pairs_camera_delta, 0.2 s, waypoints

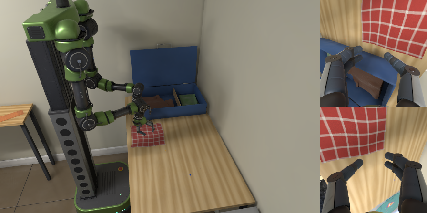R -83 176 1565, 45 68 58, 88 -46 -15, 49, tips 0 -34 146, 12 33 147, -12 33 147. L -114 58 1727, 46 68 58, -88 46 16, 50, tips 0 33 146, 12 -34 147, -12 -33 147. Base. Camera 1963, -1 -81 -59

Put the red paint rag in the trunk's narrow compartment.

R: position x=-2 y=+25 z=+16 rotation rx=-1.4 ry=-4.4 rz=+6.0 grip=+1 thumb thumb_x=+0 thumb_y=-1 thumb_z=+0 index index_x=+0 index_y=-1 index_z=+0 middle middle_x=+0 middle_y=+1 middle_z=+0 | L: position x=-1 y=+24 z=+16 rotation rx=-1.5 ry=-4.6 rz=+6.4 grip=+1 thumb thumb_x=+0 thumb_y=+0 thumb_z=+0 index index_x=+0 index_y=+0 index_z=+0 middle middle_x=+0 middle_y=+0 middle_z=+0 | base forward=+0 left=+0 turn_left=+0.0
